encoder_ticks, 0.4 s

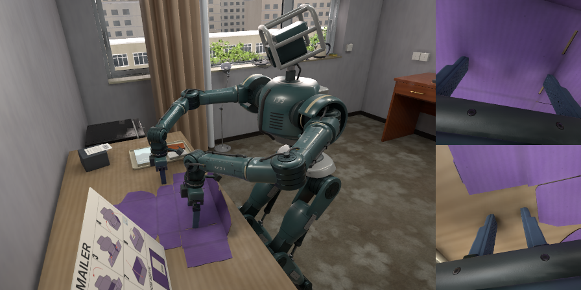R joints 88 23 -102 70 92 -79 59, 554 -138 813, 0 -4 -100, 19 98 -4, 36. L joints 83 33 -94 90 79 -78 48, 516 137 815, 12 -2 -99, 19 98 0, 110. Torso joints 320. Base. Camera 719 863 1437, -35 -83 -43, -91 41 -4
3055,2306,884,2846,3091,1144,2717,36,2995,2426,977,3077,2949,1165,2591,110,320,0,0,2048

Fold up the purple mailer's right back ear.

3058,2261,870,2801,3107,1146,2714,35,2981,2422,969,3065,2943,1179,2584,110,319,0,0,2048
